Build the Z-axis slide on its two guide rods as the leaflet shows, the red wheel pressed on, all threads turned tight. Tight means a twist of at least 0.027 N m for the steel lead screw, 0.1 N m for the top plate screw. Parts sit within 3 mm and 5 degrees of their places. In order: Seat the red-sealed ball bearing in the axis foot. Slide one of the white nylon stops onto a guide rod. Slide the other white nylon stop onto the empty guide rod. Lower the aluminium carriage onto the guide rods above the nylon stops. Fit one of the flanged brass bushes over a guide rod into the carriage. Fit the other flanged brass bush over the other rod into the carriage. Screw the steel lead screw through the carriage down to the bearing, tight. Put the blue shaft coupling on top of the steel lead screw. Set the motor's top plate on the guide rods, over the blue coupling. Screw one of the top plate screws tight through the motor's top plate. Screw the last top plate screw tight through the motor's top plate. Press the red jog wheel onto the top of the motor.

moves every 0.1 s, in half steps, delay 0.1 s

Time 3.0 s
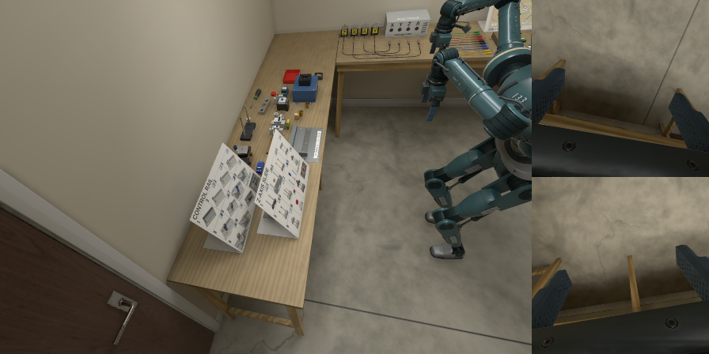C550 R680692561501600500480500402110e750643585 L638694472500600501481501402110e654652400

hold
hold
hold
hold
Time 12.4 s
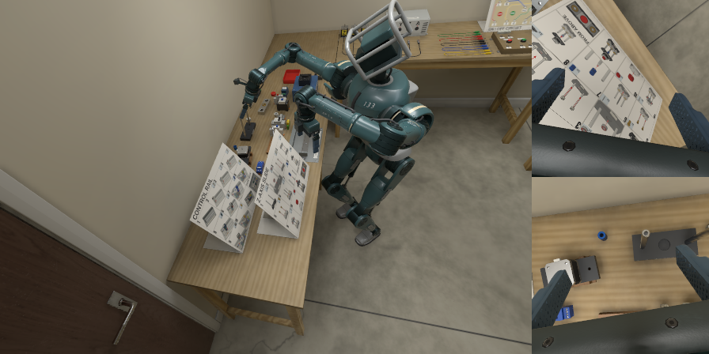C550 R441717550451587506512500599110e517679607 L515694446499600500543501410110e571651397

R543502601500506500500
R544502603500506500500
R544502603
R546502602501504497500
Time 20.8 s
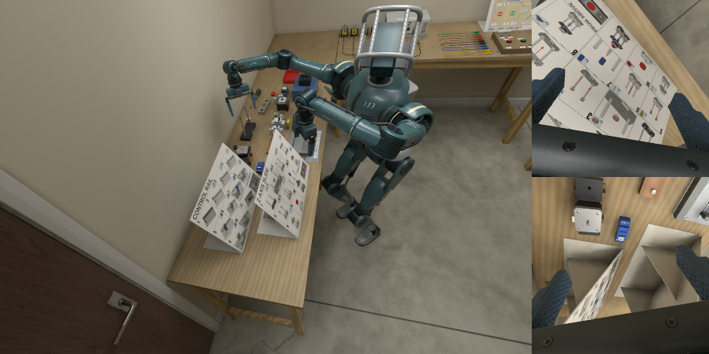C550 R444705526510594467596500528110e500673583 L508696444487599503533507406110e571655394

L447508484499524532500
L442504481498528535500
L437500479494530541500
L436496477489532545500e509536473
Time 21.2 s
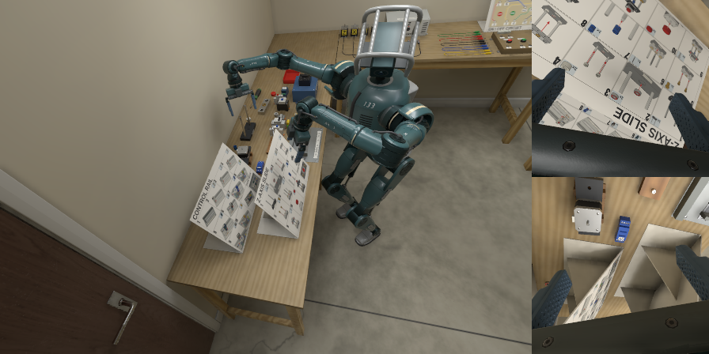C550 R444705526510594467596500528110e500673583 L496697440464593506512511401110e573660389

L435490475486536548500e510544470
L434482473481538552500e515542471
L438474472475538554500e519540471
L444464472469540559500e524540472
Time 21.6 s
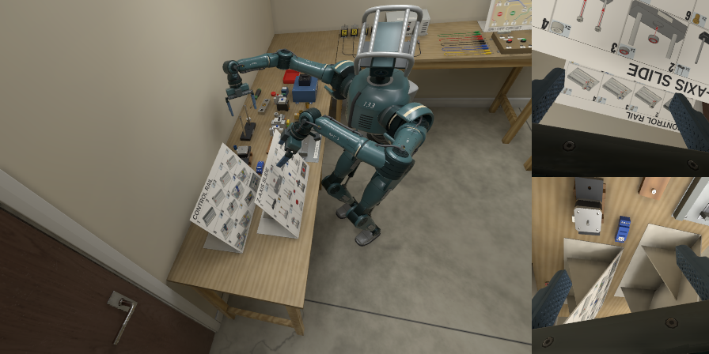C550 R444705526510594467596500528110e500673583 L482694434435575509483497402110e576669383

L451456471461540562500e527544470
L462448472456536564500e528544472
L473440474450534566500e534542472
L486434475444530568500e536536476
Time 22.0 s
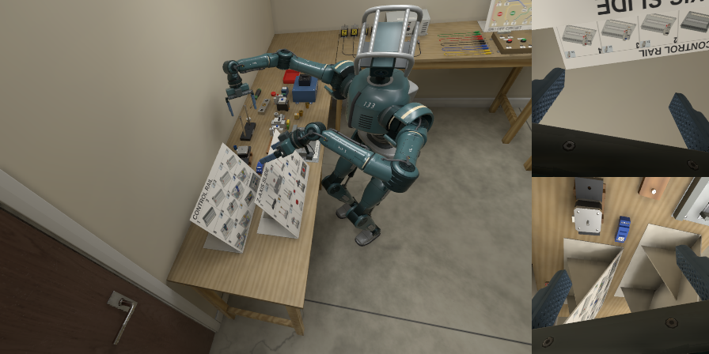C550 R444705526510594467596500528110e500673583 L473684428410542513467456417110e582678377

L497428475442526569500e538536477
L509424478442522567500
L521424481441518565500
L530426484444516562500
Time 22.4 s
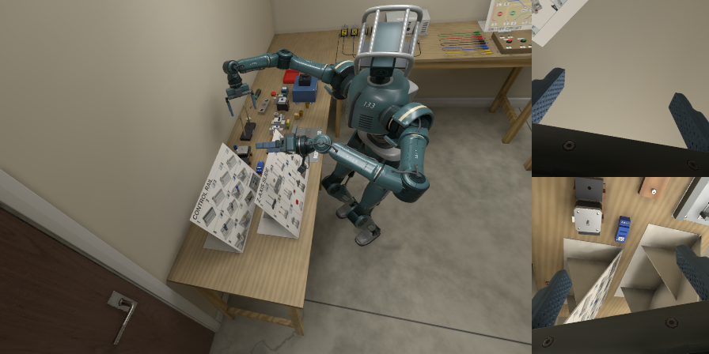C550 R444705526510594467596500528110e500673583 L473668423402502522488413452110e590685373

L537434486446516556500e536510488
L542442486448516549500
L543456490449514541500
L540474487450514532500
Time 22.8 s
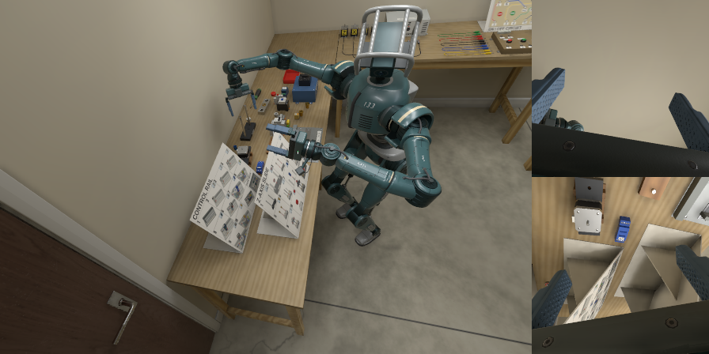C550 R444705526510594467596500528110e500674583 L482655420410477538521403490110e598687370

L539490483448514522500e534494494
L535510474449510511500e532500494
L530530465449506500500e530500495
L525546454448502492500e533496496
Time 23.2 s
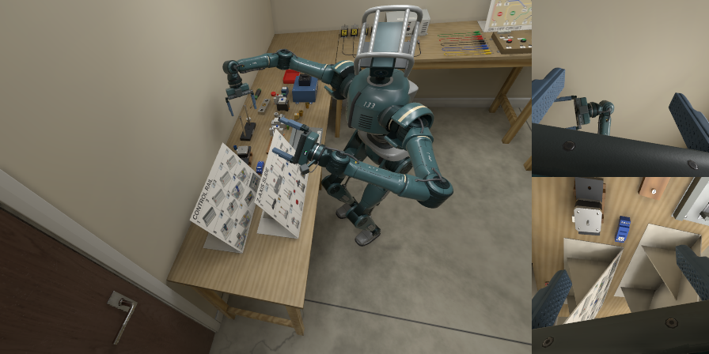C550 R444705526510594467596500528110e500673583 L490655416417483553534409525110e606686369

L522558438448496486500e529496498
L520568422449490479500e533496498
L522572406451486471500e532494499
L528574391454480468500e530494500
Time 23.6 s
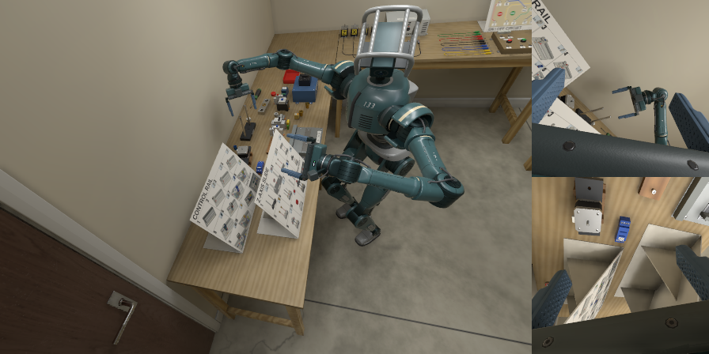C550 R444705526510594467596500528110e500673583 L495668401415515550521422559110e613685369

L533572378459474464500e530500500
L542568369463468463500e528500500
L552562365467464463500e526498501
L562554363469460463500e526502501
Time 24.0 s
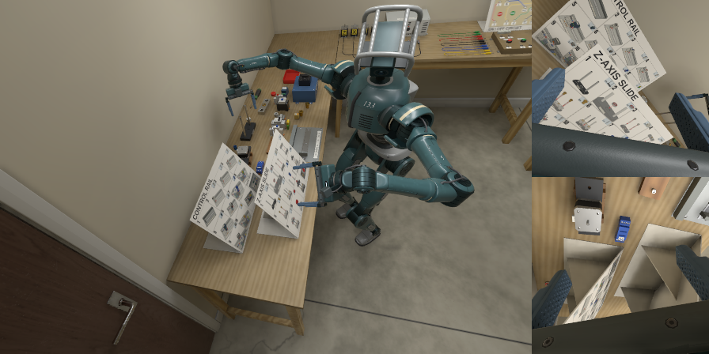C550 R444705526510594467596500528110e500674583 L503683374416549523487441580110e619685369

L571544364473458463500
L579536368477456466500
L586528376480454469500
L590520387483454472500
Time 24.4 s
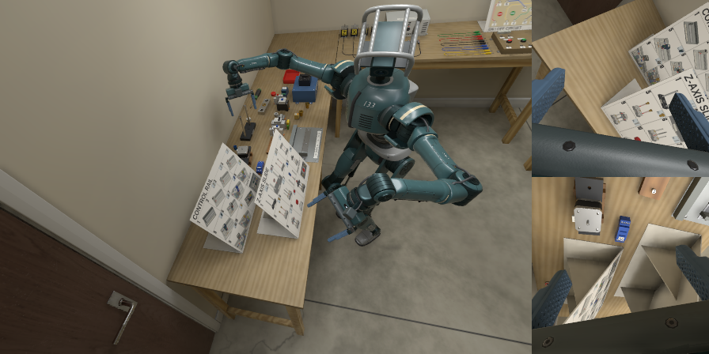C550 R444705526510594467596500528110e500673583 L520692345431571487449465578110e624685369

L590516400486456473500
L588512411487458477500
L584506423488462479500
L580502436491464482500
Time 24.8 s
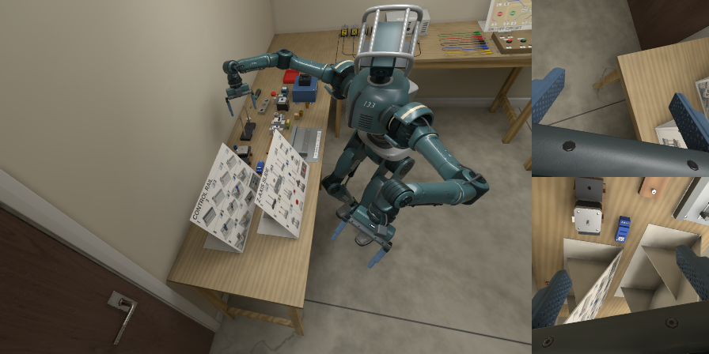C550 R444705526510594467596500528110e500673583 L540695324454579460421484559110e628685370

L574500447492468486500
L567500458493472488500
L556498466496476489500
L544498475496480491500
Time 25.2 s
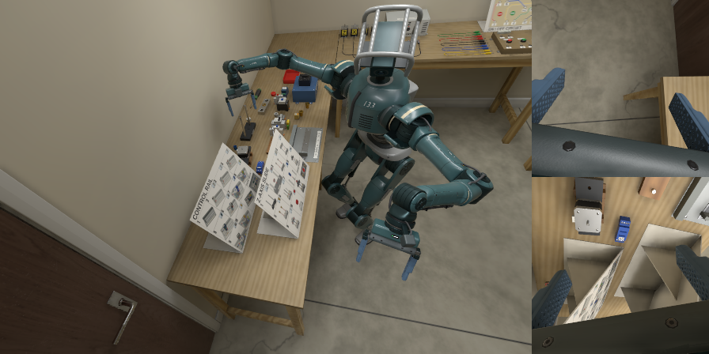C550 R444705526510594467596500528110e500673583 L556695313473581448408496540110e631686370

L532498482496484495500
L522498490497490497500
L511500496
L504500499
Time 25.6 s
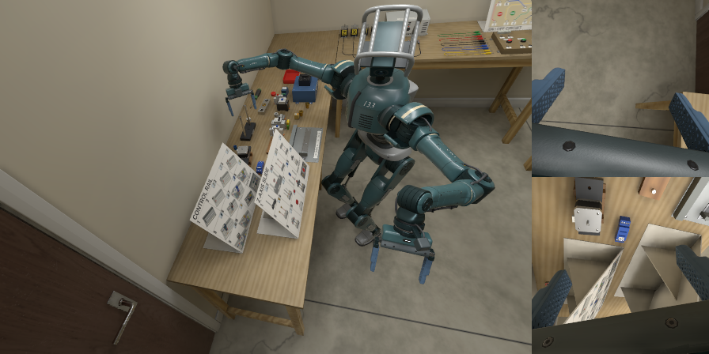C550 R444705526510594467596500528110e500673583 L562695310482581444405500531110e632686370

hold
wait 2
B499502498
B499504496
B499505495
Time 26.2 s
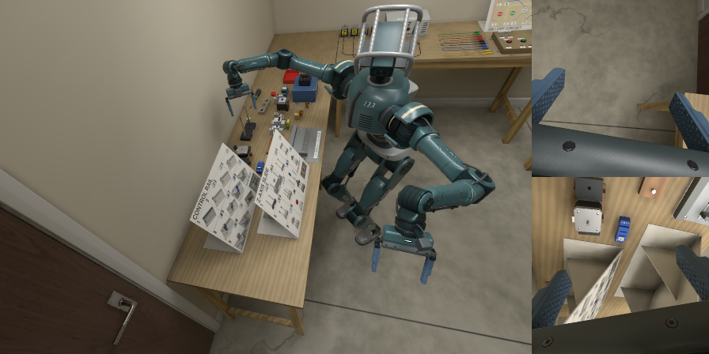C550 R445705526510594467596500528110e501673583 L562695310481580444405500531110e631686369

B498507493
B498509491
B497511489
B497513488
